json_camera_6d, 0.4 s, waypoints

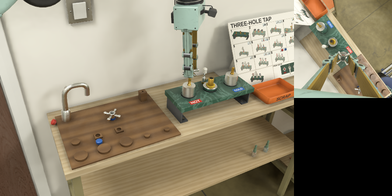R 160 -113 1080, 9 83 55, -35 54 -77, 47. Camera 720, 1 -82 -57
{"arm": {"position": [0.160, -0.113, 1.080], "rotation": [0.934, 0.118, -0.337, -0.345, 0.540, -0.767], "gripper": 0.047}}

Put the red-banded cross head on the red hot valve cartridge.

{"arm": {"position": [0.160, -0.105, 1.086], "rotation": [0.934, 0.117, -0.338, -0.345, 0.540, -0.767], "gripper": 0.028}}
